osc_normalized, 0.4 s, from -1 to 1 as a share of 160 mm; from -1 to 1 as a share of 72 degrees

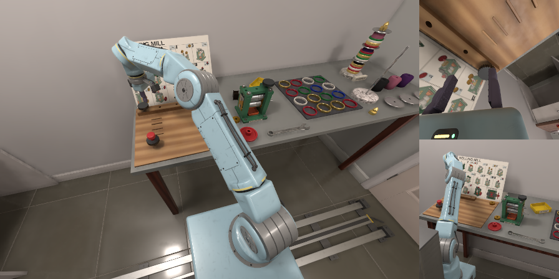R 655 294 117, 0 -1 -100, -84 54 0, 61. Base. Camera 14 166 557, 61 -16 -78, -25 -97 0

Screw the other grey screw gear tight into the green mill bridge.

[0.044, 0.248, -0.137, -0.002, 0.000, 0.119, -0.70, 0.000, 0.000, 0.000]
